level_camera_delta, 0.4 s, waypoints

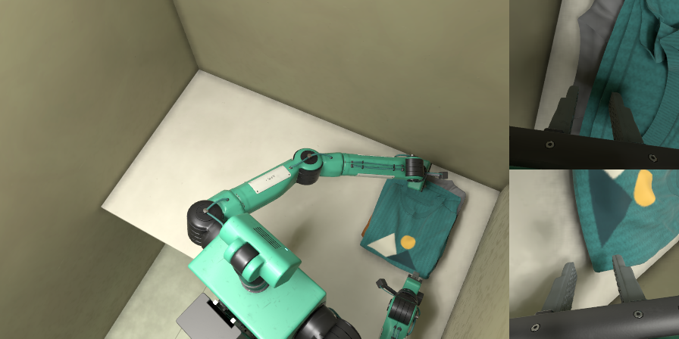R 325 1718 367, 35 73 59, 35 -68 64, 42. L 424 1728 749, 39 90 19, -38 34 -86, 36. Base. Camera 1792, -12 89 43, 99 13 0

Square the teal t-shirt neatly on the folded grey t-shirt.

R508503499 L500506501501500500501 B500500499
